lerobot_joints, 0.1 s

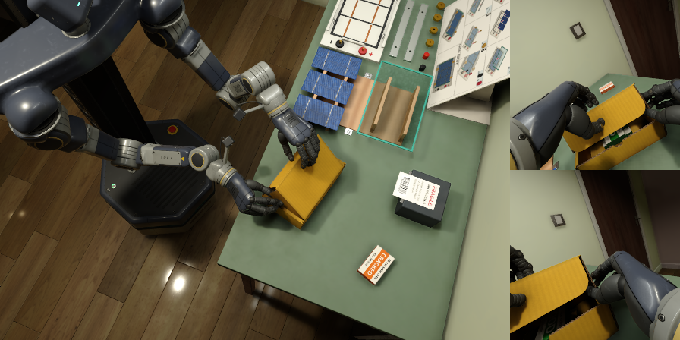R joints -57 28 28 87 -65 -35 103, 618 57 886, 79 51 -34, 62 -67 42, 8, tips 15 33 125, 22 59 128, 5 53 123, -13 48 122, -28 49 109. L joints 15 45 -16 106 19 -84 12, 596 165 944, 42 -20 -88, -90 4 -44, 32, tips 17 -27 123, 20 -73 125, 4 -77 125, -12 -73 122, -27 -75 110. Torso joints 417. Base. Camera 804 -241 1967, -25 28 -93, 76 65 -1
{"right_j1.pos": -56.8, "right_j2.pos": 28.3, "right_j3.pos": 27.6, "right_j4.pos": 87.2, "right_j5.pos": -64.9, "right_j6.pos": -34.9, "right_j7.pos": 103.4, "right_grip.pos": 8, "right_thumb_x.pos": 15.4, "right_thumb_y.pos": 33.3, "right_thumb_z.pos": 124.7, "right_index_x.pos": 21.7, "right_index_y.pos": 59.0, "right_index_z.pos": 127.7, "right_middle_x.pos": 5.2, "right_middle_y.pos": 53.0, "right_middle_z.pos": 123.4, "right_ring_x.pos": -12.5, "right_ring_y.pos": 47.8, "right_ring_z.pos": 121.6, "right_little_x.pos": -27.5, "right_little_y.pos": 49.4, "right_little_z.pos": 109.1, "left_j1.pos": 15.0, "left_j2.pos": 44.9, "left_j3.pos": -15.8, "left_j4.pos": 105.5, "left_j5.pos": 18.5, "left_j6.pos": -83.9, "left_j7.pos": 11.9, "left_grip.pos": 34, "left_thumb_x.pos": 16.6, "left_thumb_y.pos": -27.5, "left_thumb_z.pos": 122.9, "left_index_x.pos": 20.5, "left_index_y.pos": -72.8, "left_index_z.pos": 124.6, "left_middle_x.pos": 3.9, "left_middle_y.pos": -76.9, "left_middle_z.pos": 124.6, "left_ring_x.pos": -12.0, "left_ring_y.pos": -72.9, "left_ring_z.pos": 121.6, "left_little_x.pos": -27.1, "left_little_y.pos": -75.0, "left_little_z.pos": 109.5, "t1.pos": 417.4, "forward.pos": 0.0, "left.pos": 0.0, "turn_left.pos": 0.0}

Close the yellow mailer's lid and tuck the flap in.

{"right_j1.pos": -56.3, "right_j2.pos": 28.4, "right_j3.pos": 27.6, "right_j4.pos": 86.2, "right_j5.pos": -62.7, "right_j6.pos": -35.0, "right_j7.pos": 101.2, "right_grip.pos": 0, "right_thumb_x.pos": 16.3, "right_thumb_y.pos": 46.0, "right_thumb_z.pos": 121.5, "right_index_x.pos": 21.0, "right_index_y.pos": 47.0, "right_index_z.pos": 124.5, "right_middle_x.pos": 4.4, "right_middle_y.pos": 50.9, "right_middle_z.pos": 122.9, "right_ring_x.pos": -12.5, "right_ring_y.pos": 47.6, "right_ring_z.pos": 121.5, "right_little_x.pos": -27.5, "right_little_y.pos": 49.4, "right_little_z.pos": 109.1, "left_j1.pos": 15.4, "left_j2.pos": 39.4, "left_j3.pos": -16.2, "left_j4.pos": 107.5, "left_j5.pos": 16.2, "left_j6.pos": -75.2, "left_j7.pos": 10.6, "left_grip.pos": 30, "left_thumb_x.pos": 15.6, "left_thumb_y.pos": -27.5, "left_thumb_z.pos": 122.9, "left_index_x.pos": 20.5, "left_index_y.pos": -71.8, "left_index_z.pos": 124.5, "left_middle_x.pos": 3.7, "left_middle_y.pos": -75.5, "left_middle_z.pos": 124.2, "left_ring_x.pos": -13.0, "left_ring_y.pos": -71.7, "left_ring_z.pos": 121.6, "left_little_x.pos": -27.1, "left_little_y.pos": -73.7, "left_little_z.pos": 109.5, "t1.pos": 416.8, "forward.pos": 0.1, "left.pos": 0.0, "turn_left.pos": 0.0}
